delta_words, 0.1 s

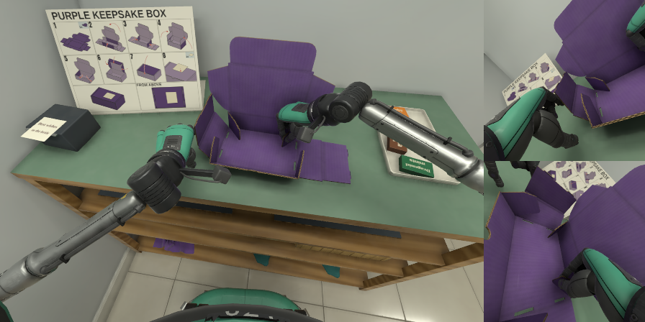R 123 429 414, 2 99 12, -69 -7 72, 0, tips 13 42 124, 16 53 126, 6 45 62, -10 43 56, -22 42 50. L -128 400 349, -2 88 48, 4 48 -88, 45, tips 15 -8 126, 15 -91 128, 6 -44 71, -10 -40 63, -21 -39 56. Base. Head 3 47. Camera 470, 0 79 61, 100 0 0

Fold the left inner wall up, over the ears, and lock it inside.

R left 1 down 15 near 2 tipnear 2t505529486i507468483m500500500r500500500l501500500 L right 31 up 5 away 1 tipaway 4 ccw 5 tipleft 1 close 7t500495500i501504501m500500498r500500498l500500498 B500500500 E501500
